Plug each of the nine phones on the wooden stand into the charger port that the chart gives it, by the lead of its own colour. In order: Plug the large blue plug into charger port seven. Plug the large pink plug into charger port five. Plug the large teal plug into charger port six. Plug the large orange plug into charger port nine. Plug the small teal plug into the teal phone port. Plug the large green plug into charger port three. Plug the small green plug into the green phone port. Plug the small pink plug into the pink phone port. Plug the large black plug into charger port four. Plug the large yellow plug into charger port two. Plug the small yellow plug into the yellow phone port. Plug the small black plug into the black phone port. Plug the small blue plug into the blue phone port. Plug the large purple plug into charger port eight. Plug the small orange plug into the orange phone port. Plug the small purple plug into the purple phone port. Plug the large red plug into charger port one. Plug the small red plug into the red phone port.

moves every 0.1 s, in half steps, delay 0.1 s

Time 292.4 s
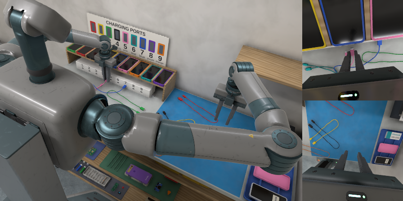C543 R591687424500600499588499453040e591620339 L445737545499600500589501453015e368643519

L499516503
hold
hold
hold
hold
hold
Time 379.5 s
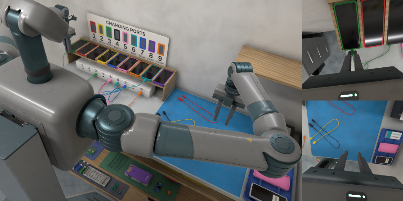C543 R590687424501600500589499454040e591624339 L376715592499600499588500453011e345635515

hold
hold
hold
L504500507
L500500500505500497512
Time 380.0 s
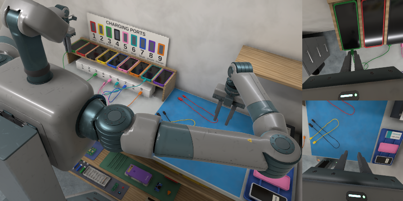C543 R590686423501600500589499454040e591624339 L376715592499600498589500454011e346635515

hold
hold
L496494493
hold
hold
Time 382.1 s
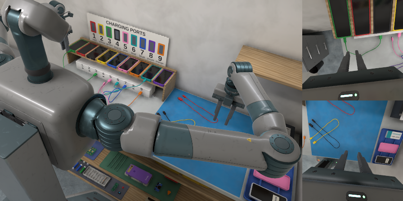C543 R590686423501600500589499453040e591624338 L379703576500600501589500455023e327628507

L649502422497492499500
L646502421497492499504
L643500420497492499500
L643502420499492498500e586502534
L641512424499492498500e595502534
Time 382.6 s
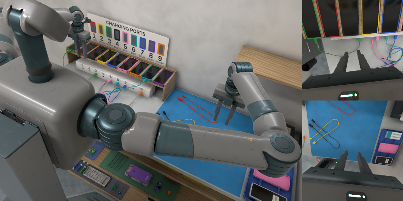C543 R590687424501600500589499454040e591624339 L413704557500600500592500461037e342628514

L635524429500494500503
L606554444
L573586462499496498500
L536610479
L512618489
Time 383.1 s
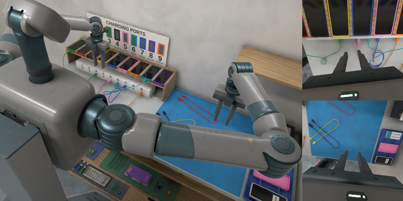C543 R591687424500600500589499454040e591625339 L436712546499600500594501465040e356631518

L500604496e520552499
L496584497
L497552499
L499528498
hold
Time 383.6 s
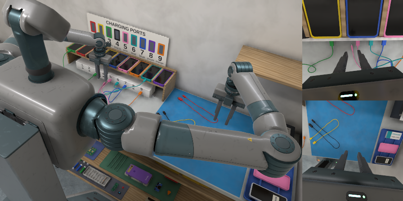C543 R590687424501600500589499454040e591624338 L438733544500600500594500466040e360642518

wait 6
L498498501
hold
hold
hold
L497504504500500500480
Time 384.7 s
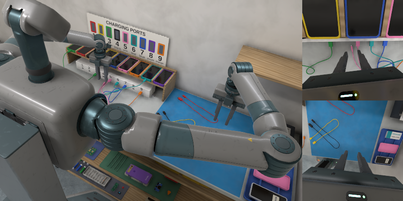C543 R590687424500600500589499454040e591624338 L438734545500600500594500466040e360643518

L497510506500498500473
L497518508
L498526505
L496532502
L496536500
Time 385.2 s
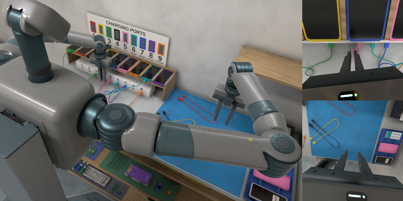C543 R590687424500600500589499454040e591624338 L438737546500600500594500466013e361644518

L497536499
L497532499
L497522499
hold
hold
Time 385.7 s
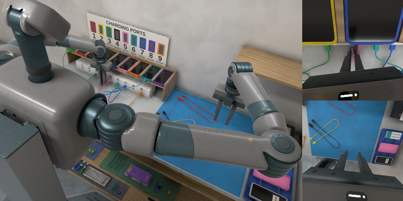C543 R590687424500600500589499454040e591624338 L438745546500600500594500466013e362648517

hold
L499498498500500500487
hold
hold
hold
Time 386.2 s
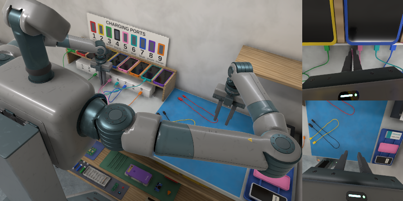C543 R590687424500600500589499454040e591624338 L438745546500600500594500466006e363649517

hold
hold
L483486493500490500500
L467474488500480500500
L438470485500458500500e442480492
L418476482500440500500e425478487
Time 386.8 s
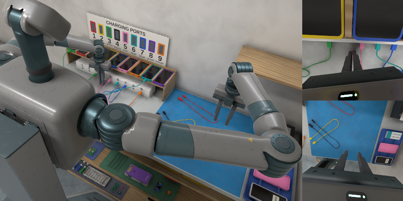C543 R590687424500600500589499454040e591624338 L435742545500600500596500474006e360648517

L405484478500428500500
L403488474499424503500
L410490471497426508500
L419494466494428514500
L428498459491434518500
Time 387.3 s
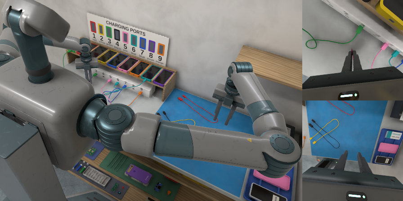C543 R590686424501600500589499454040e591624338 L416739540498600500596502526006e342644513

L436502455489436522500
L439502453486438521500e491500496
L441502452484440522500e491500496
L443500451482442518500e488500495
L446504454482444516500
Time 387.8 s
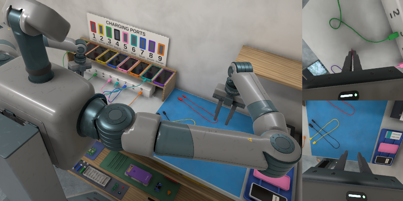C543 R590687424500600500589499454040e591624339 L402740531486598486572520566006e337644511

L459514465486456512500
L474526475490472507500
L488522486
L495512494498496501516
hold
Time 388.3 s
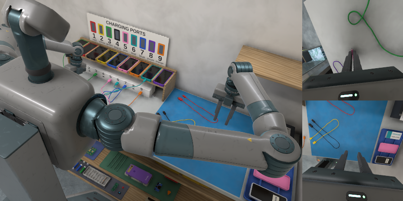C543 R590687424501600500589499454040e591624339 L396744525484595474552530580006e335646509

hold
hold
L499496498
L500482500502500499500
L498468501504500498506
L498464501511500494500
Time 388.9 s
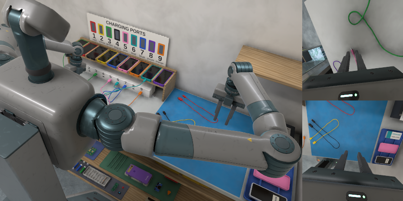C543 R590687424501600500589499454040e591624339 L395742525484595475552530580022e334646509

L498472501517500489506
L498480501520500487500
L497484504521500484505
L497484504521500484500
L497484504521500484503
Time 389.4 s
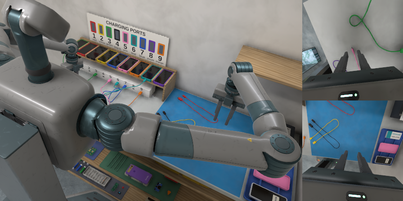C543 R590687424500600500589499454040e591624339 L395737526492599487554515583037e327643506

L499486503520500487500
L499490503517500489500
L500492500
L499494498505500497500
hold
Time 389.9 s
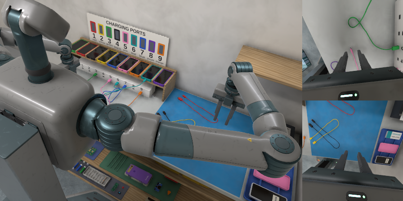C543 R590687424501600500589499454040e591624339 L395735526500600500554500584040e318641501

hold
hold
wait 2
L498500496503496505496
L499502498507492510491
L501504497511490517500e534502523
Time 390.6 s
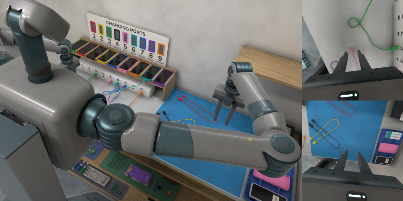C543 R590687424501600500589499454040e591624339 L395735526499600500554500584036e318641501

L501504497514488522494
L503504496516486526500
L502504495514484527495
L501504493514484527500
L499504494512484527495
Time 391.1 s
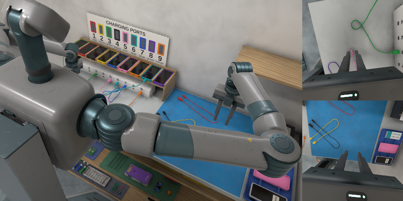C543 R590687424501600500589499454040e591624339 L396736526483598509545500589020e327642506

L499506494512486527500
L500510496511486526500
L499520494508490519500
L500530496
L498534496e521514505
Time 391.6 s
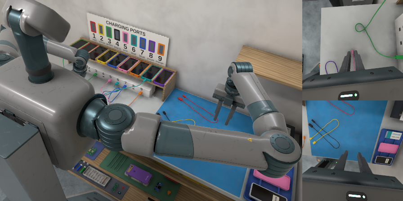C543 R590687424501600500589499454040e591624339 L396738525464592514536500593015e340647512

L497532499
L497520499
hold
hold
hold
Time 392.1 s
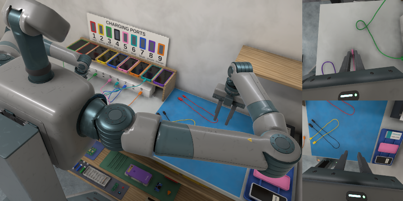C543 R590687424501600500589499454040e591624339 L396744525462591514535500594015e343649512

L499500498500500500485
hold
hold
hold
L497500499
hold
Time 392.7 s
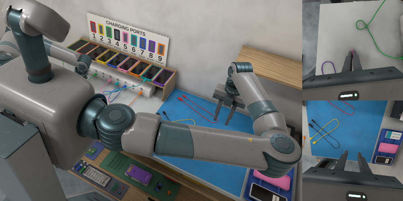C543 R590687424500600500589499454040e591624339 L396744525462591514535500594006e343649512

hold
L497474499
L500446500502504499500
L514418504508518494500
L528408506516534487500
L546414510523550479500e460456492
L558428512528562472500e451462485
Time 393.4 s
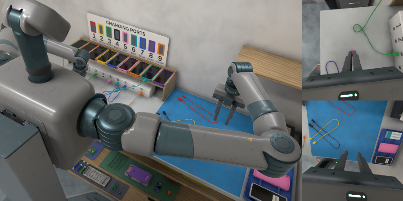C543 R590687424500600500589499454040e591624339 L398733525467592521543495590006e339644512

L565438511527568465500
L570442508525572462500
L571442506522570459500
L572444503521570458500
L572450503517564455500
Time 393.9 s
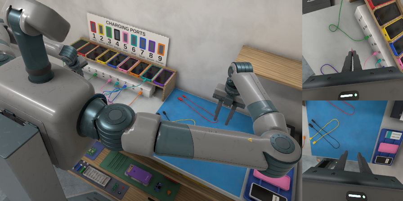C543 R590687424500600500589499454040e591624339 L412719528507589545575465556006e326638506

L571458501514558454500
L568470505513550455500
L565482507508544455500
L561494509506536456500e474510477
L559498510504532457500
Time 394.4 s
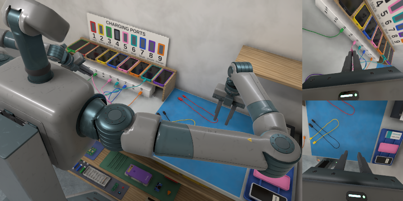C543 R590687424500600500589499454040e591624339 L428711528552574542575437518006e311638495

L558500508503530458500
L556500507501530459500
L555500505498528458500
L553502506498528458500
L553500506496526459500
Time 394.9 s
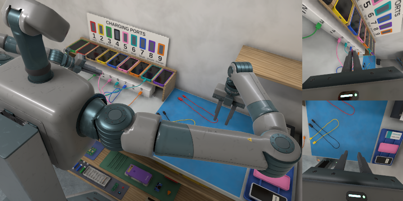C543 R590687424501600500589499454040e591624339 L442711531583550526552414501006e311644495

L553500506496526459500
L552498504495524460500
L552498504494524458500
L551498507492522459500
L549500512491522462500
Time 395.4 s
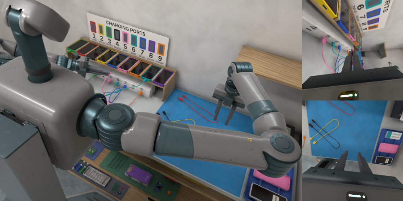C543 R590687424501600500589499454040e591624339 L453711532596526509526404497006e318653498

L545506521494518467500
L541514530495514473500
L533518532497508481500
L526518527498506488500
L515512519
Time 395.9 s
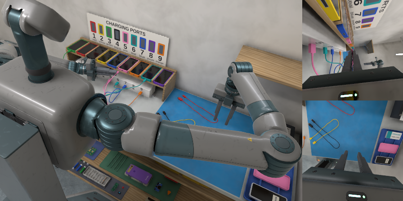C543 R590687424501600500589499454040e591624339 L463713537600503494503400500006e334665503

L507506510
hold
hold
L500498500
hold
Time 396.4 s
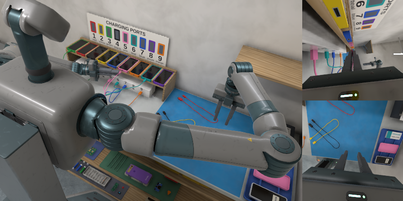C543 R590687424501600500589499454040e591624339 L465715540600500493500400500006e339668504

hold
hold
L501498502501500497500
L502498504
L504498507
L504498507
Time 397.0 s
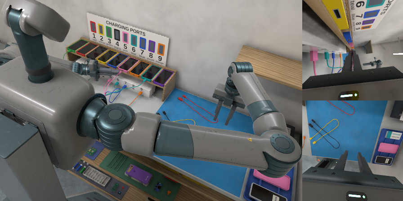C543 R590687424501600500589499454040e591624339 L465715540600499493499400500006e339668504

L502498508
L502498508
L502498508
L505498509
L507498512
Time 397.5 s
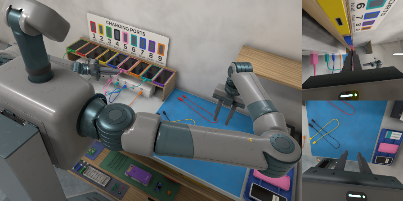C543 R590687424501600500589499454040e591624339 L466715542600499493499400500006e341668505

L506498515
L508498519
L508498520
hold
hold
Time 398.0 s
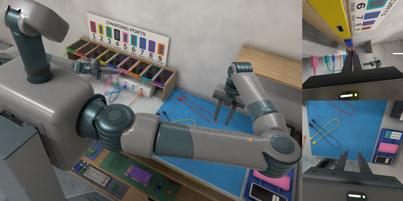C543 R590686424501600500589499454040e591624339 L467715543600499491499400500006e344669506

hold
L506498515
L507498517
hold
hold
hold
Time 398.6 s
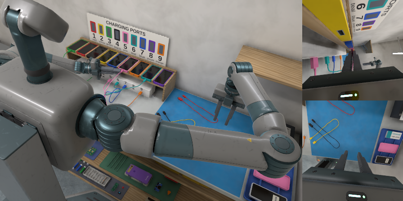C543 R590686423501600500589499454040e591624339 L467715543600499491499400500006e345669506

L508498520
L509498522
hold
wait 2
L504498512
L500496504501492502512
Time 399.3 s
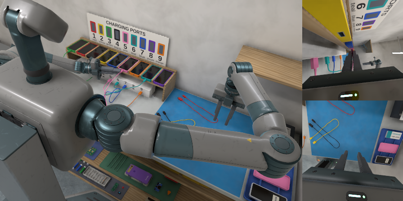C543 R590686423501600500589499454040e591624339 L467715543599499490499400500006e346669506

L499496503
hold
L495498494
L490498494500498500503
L474498498
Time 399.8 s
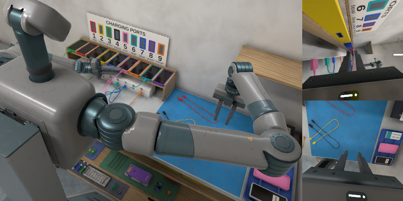C543 R590687424500600499589499454040e591624339 L468715544600500493500400500018e343668506

L453498500499500503503
L435496496500500509500
L427488486501500520500
L437480474502500533500
L450474465503500544500
